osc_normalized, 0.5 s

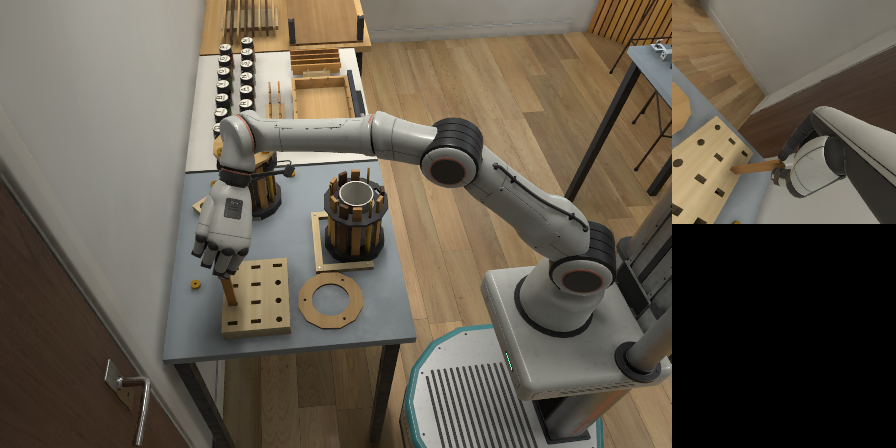R 785 -130 1018, 38 4 -93, 0 100 4, 5, tips 21 48 176, 22 85 178, 9 62 105, -14 58 94, -30 56 84. Base. Camera 618 544 1950, -8 -63 -77, -99 12 0

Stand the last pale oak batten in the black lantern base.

[0.001, -0.002, 0.000, 0.000, 0.000, 0.000, 1.00, 0.001, 0.031, 0.000, -0.003, -0.037, 0.001, 0.000, 0.000, 0.000, 0.000, 0.000, 0.000, 0.000, 0.000, 0.000, 0.000, 0.000, 0.000]
